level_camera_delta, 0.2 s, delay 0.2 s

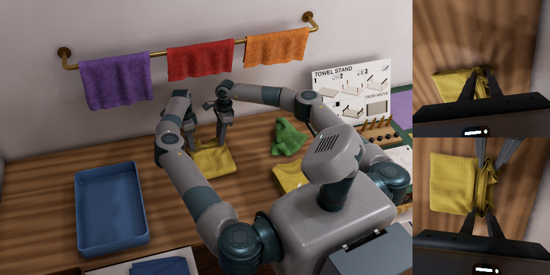R 60 1259 1164, -7 99 -15, -27 13 96, 30. L -69 1261 1130, 13 99 -10, -25 13 96, 30. Base. Camera 2099, 0 73 68, 100 0 0

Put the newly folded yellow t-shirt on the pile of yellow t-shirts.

R493488531534502509500 L491487531534498509500 B500500500
